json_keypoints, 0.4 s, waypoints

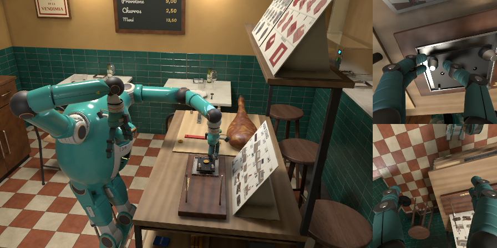R 301 -321 1194, 0 0 -100, 0 100 0, 126, tips 0 -75 146, 12 74 147, -12 74 147. L 580 109 952, 1 4 -100, -5 -100 -4, 29, tips 0 23 145, 12 -22 147, -12 -23 146. Base. Camera 861 -1221 1767, -28 86 -42, 95 31 1
{"right": {"points": [300.7, -320.2, 1313.7, 300.8, -393.6, 1194.0, 300.7, -247.5, 1193.5], "thumb": [0.0, -74.9, 145.6], "index": [11.5, 73.6, 146.7], "middle": [-11.5, 73.6, 146.7]}, "left": {"points": [578.2, 104.7, 1071.6, 578.5, 84.7, 950.8, 580.7, 133.3, 952.5], "thumb": [0.0, 23.1, 144.7], "index": [11.5, -22.2, 146.5], "middle": [-11.5, -23.3, 146.4]}, "base": [0.0, 0.0, 0.000]}

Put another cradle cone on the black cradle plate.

{"right": {"points": [300.6, -320.4, 1313.9, 300.8, -393.9, 1194.1, 300.6, -247.8, 1193.7]}, "left": {"points": [577.4, 104.8, 1090.8, 577.6, 81.6, 969.8, 580.1, 136.8, 971.9], "thumb": [0.0, 29.7, 144.8], "index": [11.5, -22.8, 146.0], "middle": [-11.5, -23.7, 146.4]}}
